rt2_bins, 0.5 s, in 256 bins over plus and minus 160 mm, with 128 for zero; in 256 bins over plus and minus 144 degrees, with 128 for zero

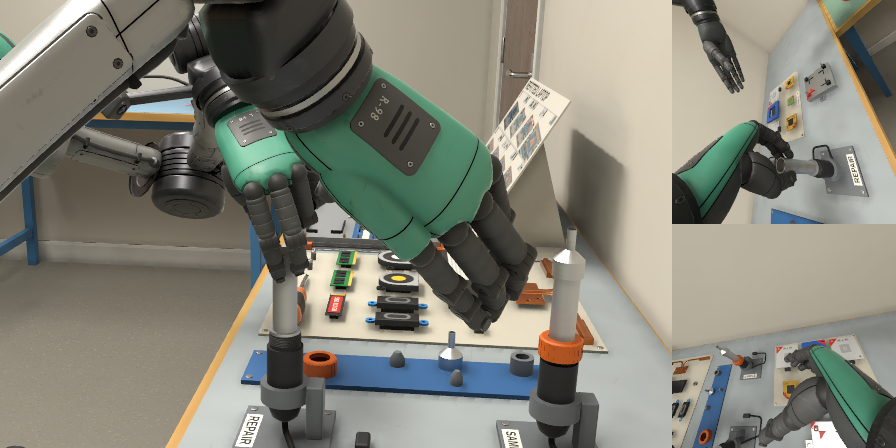R 537 -227 271, 4 75 -66, 88 -34 -33, 96, tips 15 -12 123, 21 106 124, 4 106 125, -13 107 122, -28 104 102. L 445 -2 178, 28 9 -95, -34 94 -2, 16, tips 15 -30 125, 24 -60 125, 7 -62 126, -10 -43 56, -22 -42 51. Camera 479 -702 402, 2 96 -26, 100 -2 2

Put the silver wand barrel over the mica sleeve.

0 128 128 128 128 128 128 0 128 128 128 128 128 128 128 128 128 128 128 128 128 128 128 128 128 128 128 128 128 186 128 133 129 128 123 128 128 123 129 128 129 129 128 129 129
